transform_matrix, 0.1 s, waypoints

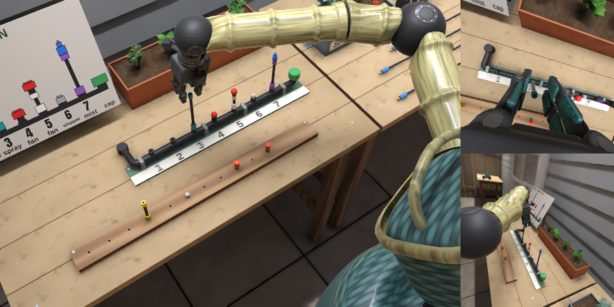R 810 72 203, 26 3 -97, 13 -99 0, 32. Camera -13 351 1159, 51 -25 -82, -44 -90 0
matrix: 0.958 0.127 0.257 0.810 0.123 -0.992 0.031 0.072 0.259 0.002 -0.966 0.203; gripper: 0.032

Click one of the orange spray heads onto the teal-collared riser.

matrix: 0.959 0.128 0.253 0.810 0.123 -0.992 0.035 0.072 0.255 -0.002 -0.967 0.206; gripper: 0.033
